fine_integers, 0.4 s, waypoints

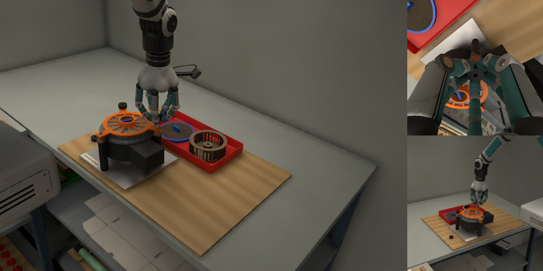R 578 74 173, 0 0 -100, -100 8 0, 19, tips 0 -17 146, 17 -6 146, 11 15 146, -11 15 146, -17 -6 146. Base. Camera -59 -485 652, 71 46 -53, 58 -81 7
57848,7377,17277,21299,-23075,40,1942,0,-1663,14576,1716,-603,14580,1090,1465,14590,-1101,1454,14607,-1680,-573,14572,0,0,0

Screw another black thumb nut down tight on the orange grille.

57864,7354,16400,21299,-23079,45,459,0,-676,14078,487,-121,13934,163,257,13785,-31,337,13807,-398,-319,13874,-4,-2,1
